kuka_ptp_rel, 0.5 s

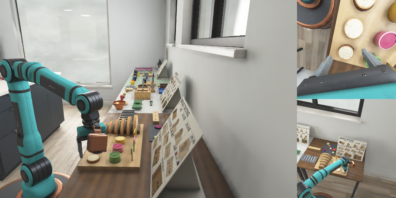R joints 52 -9 113 0 76 29, 368 -394 61, 0 0 -100, 99 16 0, 92. Base. Camera 318 -1196 520, 34 90 -27, 94 -35 1

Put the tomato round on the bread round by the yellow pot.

PTP_REL {A1 -8.28, A2 1.40, A3 -6.40, A4 0.57, A5 6.90, A6 -10.64}
